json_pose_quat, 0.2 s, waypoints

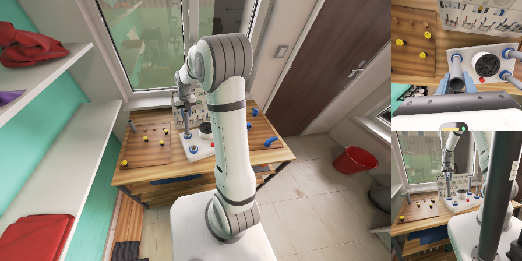R 580 75 269, 1 0 -100, 14 -99 0, 31. Base. Head -12 49. Camera 0 134 790, 65 -13 -75, -20 -98 0
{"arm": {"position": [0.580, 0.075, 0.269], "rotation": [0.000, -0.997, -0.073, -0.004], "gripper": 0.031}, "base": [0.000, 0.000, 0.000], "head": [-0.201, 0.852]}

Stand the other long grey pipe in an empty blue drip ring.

{"arm": {"position": [0.579, 0.074, 0.265], "gripper": 0.019}}
